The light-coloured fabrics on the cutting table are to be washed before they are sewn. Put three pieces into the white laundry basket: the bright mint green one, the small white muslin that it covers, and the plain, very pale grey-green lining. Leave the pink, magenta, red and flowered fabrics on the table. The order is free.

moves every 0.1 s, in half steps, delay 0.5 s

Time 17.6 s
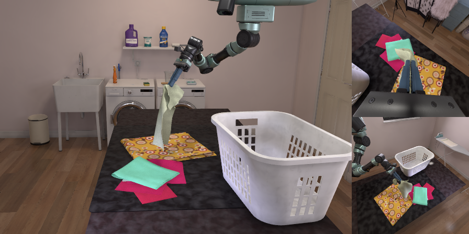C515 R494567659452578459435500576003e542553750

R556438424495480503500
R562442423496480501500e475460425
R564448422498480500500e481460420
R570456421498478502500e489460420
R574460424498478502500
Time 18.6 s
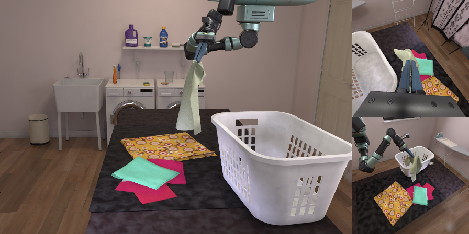C515 R523533615468572438411499546003e521529713

R594496437500480500500
R595498439500480500500e532490427
R599500442498480500500e535494432
R598510444498480500500e538496437
R596520447500480500500e542500440
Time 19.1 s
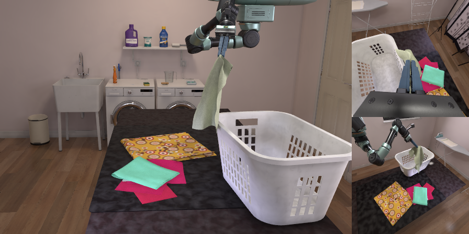C515 R546526595481572433404500527003e523520692

R590536452500484500500
R583556457500486500500
R568576468500490500500
R550592476502494498500
R532602486506496499500
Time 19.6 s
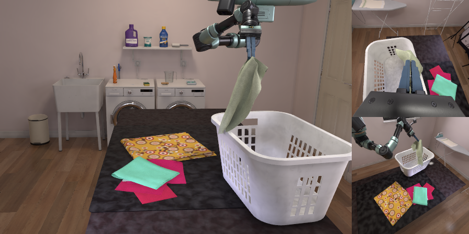C515 R573527578494572431400500508003e533516672

R515608495510498500500
R506612499512500501500
R500612502512502501500
R498612502512504501500
R500612502512502501500
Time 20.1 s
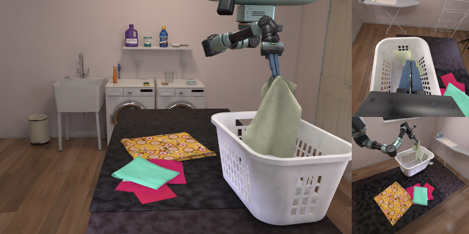C515 R594544567502573432400500497003e542523661

R500612502510502500500
R499608504508502500500
R500602502
R498592500502502500500
R498574502
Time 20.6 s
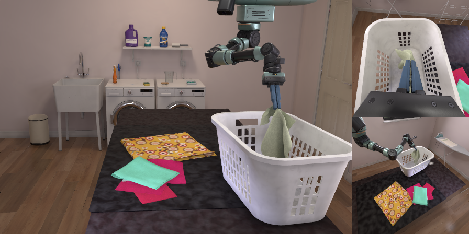C515 R596575566501580440400500498003e546535661

R500552502
R500528500
R500508500
hold
hold
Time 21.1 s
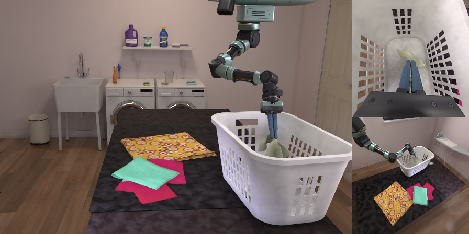C515 R596604567500584445400500500003e551547662

hold
hold
R500500500500500500540
R500498500500500500540
R500496500500500500540
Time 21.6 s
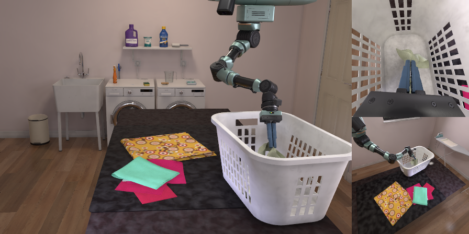C515 R595612567500584445400499500003e553550663

R500496498500500500540
R500498500500500500540
R500500500500500500540
R500500500500500500540
R500500500500500500540
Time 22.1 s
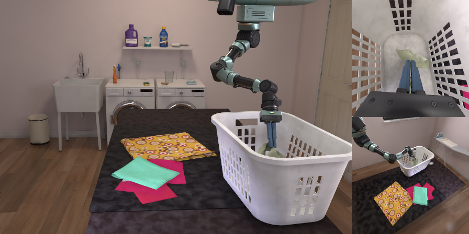C515 R595612567500584445400499500003e553550663

R500500500500500500537
hold
hold
hold
R496478501
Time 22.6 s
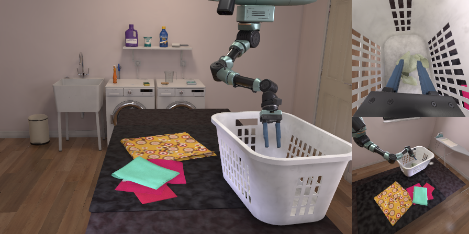C515 R595611567499584445400499500043e553550663

R491452504
R487428505500502500500
R480412506500504500500
R469402510498506500500
R458404513498510500500
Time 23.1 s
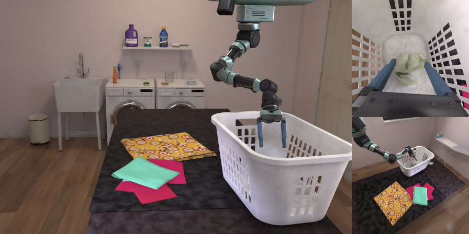C515 R595611567499584445400499500080e553550663

R442414520498512500500
R425426525498516500500
R412446530500518500500
R403462532500520502500
R396480535498522502500
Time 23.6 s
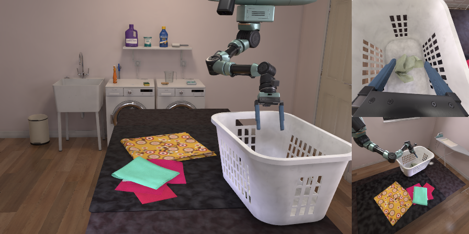C515 R591590569498583445400500503080e546542664

R392492534498524500500
R392502536498524500500
R392506536498524502500
R394512536500524502500
R396518537500522502500
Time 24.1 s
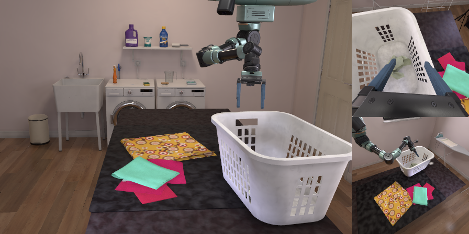C515 R569572576489582444402500518080e535535673

R396528535498522502500
R399536533498522502500
R402544534500520502500
R405550532500520502500
R412558530498520500500
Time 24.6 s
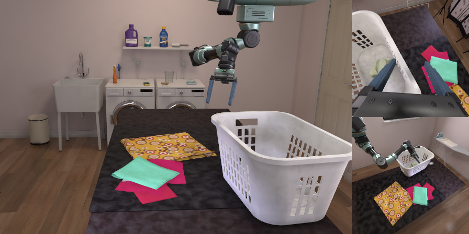C515 R539573586476581446408500540080e528536689

R415564531498518502500
R420570530500516502500
R423574526500514502500
R425576526498514502500
R427578525498514502500
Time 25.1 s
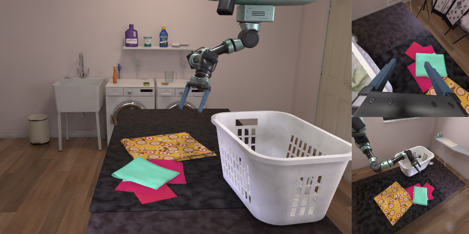C515 R512583596465580451418500558080e526542701

R431572524500512502500
R440564522500510502500
R451552518500508500500
R464538513500506500500
R482518506
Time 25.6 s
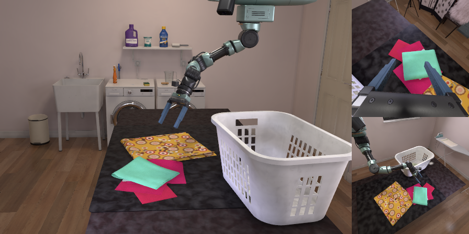C515 R489603604458579456428500569080e529549706

hold
R500500500
R500500500
hold
R500508500e502512500
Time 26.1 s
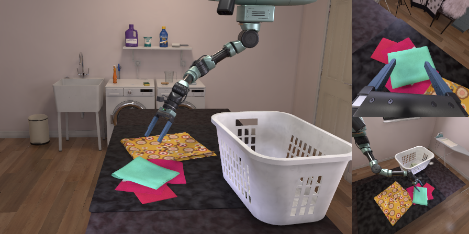C515 R474619609453579460434500576080e532553703

R500524500e502528500
R500538500e500538500
R500548500e500544498
R500550500e502544498
R500546498e502542498
R500540500e500540500
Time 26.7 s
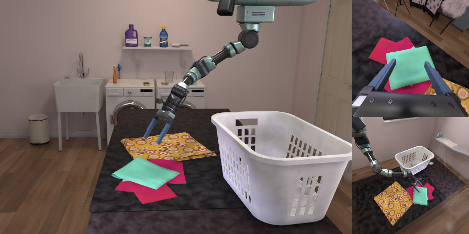C515 R473622610453579460435500576080e532554703

R500538500e500540502
R500538500e500540502
R500532500e497538503
R500518500e497526503
R500504500e498508502
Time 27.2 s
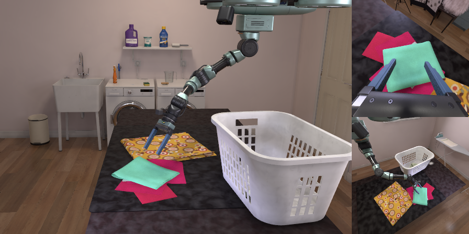C515 R473635609453579460435500576080e533566702

hold
hold
hold
R500504502
R499520506
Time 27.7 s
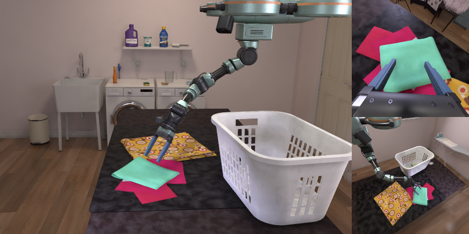C515 R473642609453579460435500576080e532576703

R496536509
R497550512
R495554511
R499546506
R500534502
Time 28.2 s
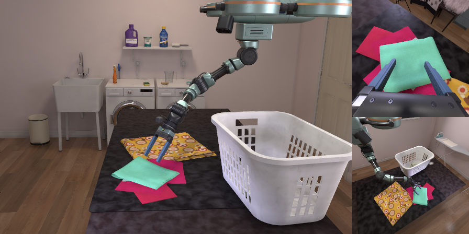C515 R473643610453579460435500576080e532576703

R500528502
R500522500
R500512500
hold
hold
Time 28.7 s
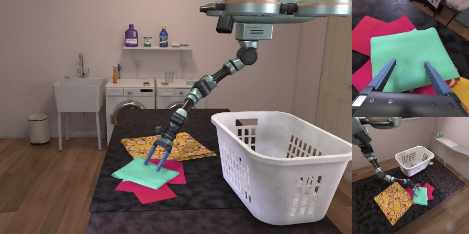C515 R473655612453579460435500576080e535580701

hold
hold
R500510500500502498490
R498510498500502498490
R498510500500500498490
R498510502500500498490
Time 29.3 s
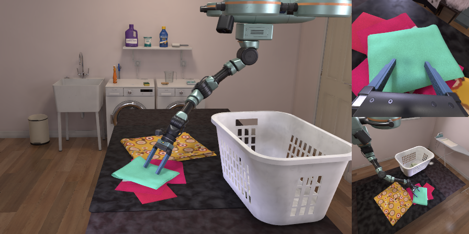C515 R472658612453578460435499576080e536581699

R498510502500500498490
R500508500502500500490
R502508500502500500490
R502510500500500498490
R500510502500500498490
R501510504502500498490
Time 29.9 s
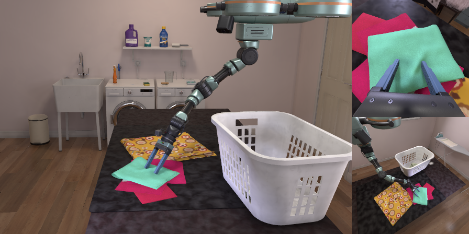C515 R472658612453578459435500576062e536581699

R502510502502500498490
R502510502502502498490
R502508502502502498490
R502508502502500498490
R500508502502500498491
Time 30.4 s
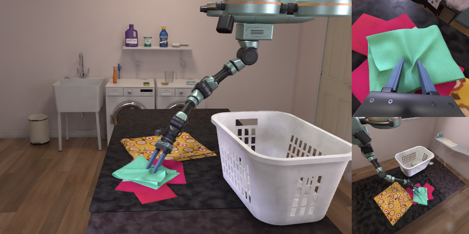C515 R472658612452578459435500576037e536581699

R500508502500500498493
R502508500500500498495
hold
R502504498e501492496
R502492498e501482496
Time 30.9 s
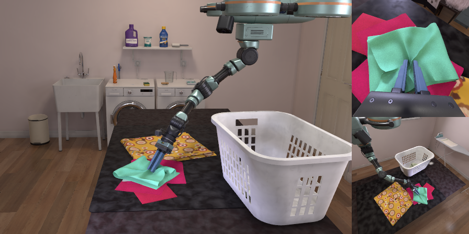C515 R472658612452578459435500576015e536581699

R502476498e501470496
R502460500e500460500
R502448500e497454503
R500448500e497454503
R500456500e500458502
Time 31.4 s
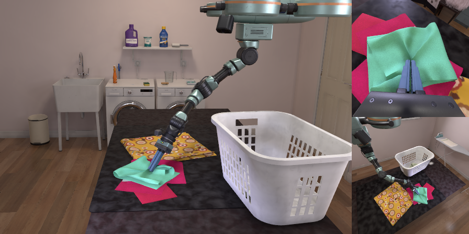C515 R472658612453578459435500576003e536580699

R500458500e500458502
R500458500e500458500
R498458502e500458500
R500462502e500460500
R500462500e500460500
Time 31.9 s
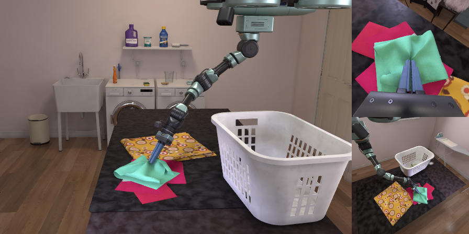C515 R472647612453578460435500576003e536569699

R500460500e500460500
R500460500e500460498
R500460500e500460498
R500462500e500460498
R500468500e503462497
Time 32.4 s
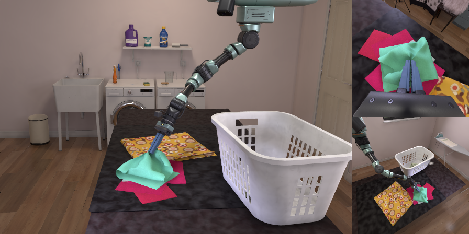C515 R472635612453579460435500576003e536558699

R500480500e503470495
hold
hold
hold
hold
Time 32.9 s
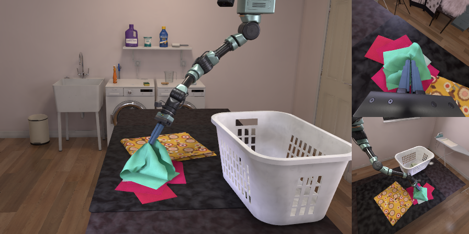C515 R472624612453579460435500576003e536547699

R500498500
hold
hold
hold
hold
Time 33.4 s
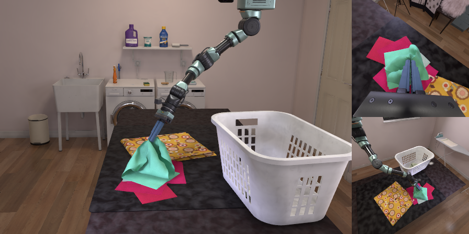C515 R472622612453579460435500576003e536543698

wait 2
R500476500
R500452500
R500428500
R504414499
R507400497
R511396494502498500500
R518396494502496498500
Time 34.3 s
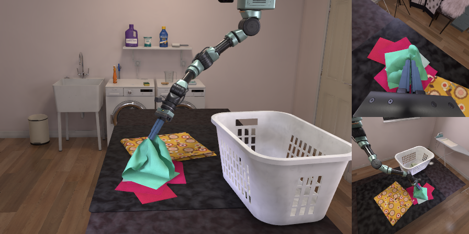C515 R472618612453578460435500576003e536542699

R524396491500496498500
R529398488500496500500
R536400487500494502500
R540402484497492503500
R545404481495492503500
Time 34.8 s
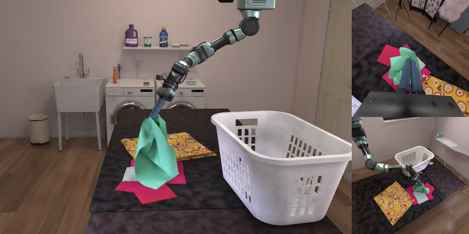C515 R474593611453579460434500575003e530536707

R550406478495490505500
R554410477495490505500
R558414476493488505500
R563414473493488505500
R565416473493488505500
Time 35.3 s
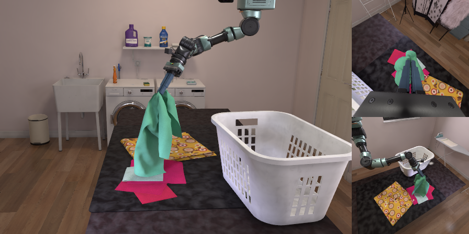C515 R484565608455578456430500572003e525526709

R568418472495486505500
R572422471495484505500
R576426472495484503500
R580432470496484501500
R585438467498482502500
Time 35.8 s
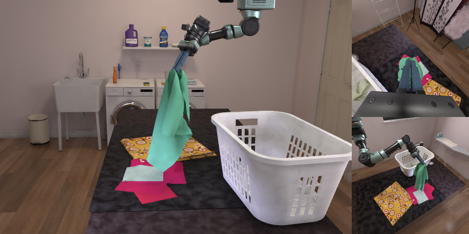C515 R500540601456572447423500564003e522517707

R589448466500480502500
R594456463500480500500
R598466464498480500500
R600472463498478500500
R602480463500476500500
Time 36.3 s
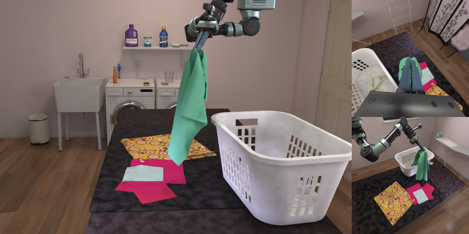C515 R521519593462569438414500552003e522507699

R604488463500476500500
R604494463500478500500
R604498463500478500500
R604502463500476500500
R604504463500478500500
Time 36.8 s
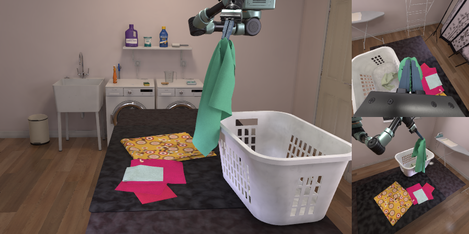C515 R548509583475568431406500534003e525498685

R600518465498480498500
R593538469498480498500
R568566478500486500500
R542590487504492501500
R520604494506496499500
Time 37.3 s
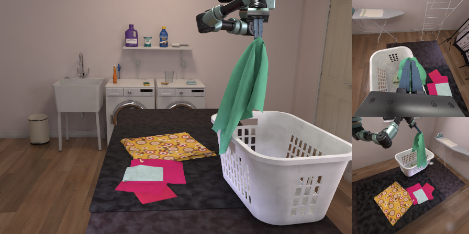C515 R577508572490569428401499513003e534494670

R504608501508498500500
R499608504512498501500
R499608504515500499500
R499608504515500499500
R499610504514500501500
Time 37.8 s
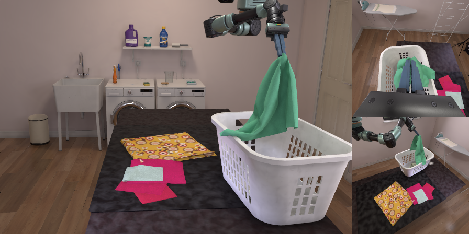C515 R596525566500570429400499500003e542500660

R499608504514500501500
R499608504512500501500
R500608502510500500500
R500606502506500499500
R500606502
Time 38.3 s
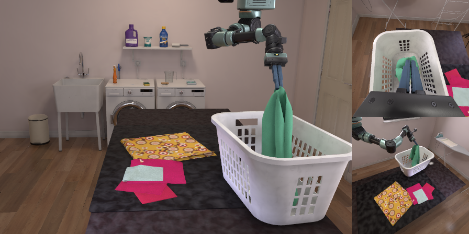C515 R596556566500578438400500499003e544513661

R500604502
R500598502502500500500
R500588500
R500570500
R500552502
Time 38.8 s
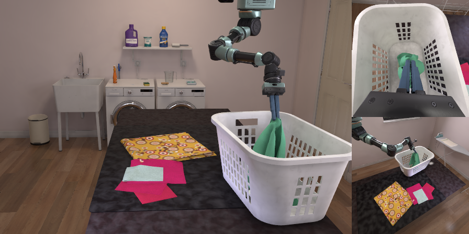C515 R596586567500584445400500499003e549525661

R500526502
R500506500
R500500500
hold
hold
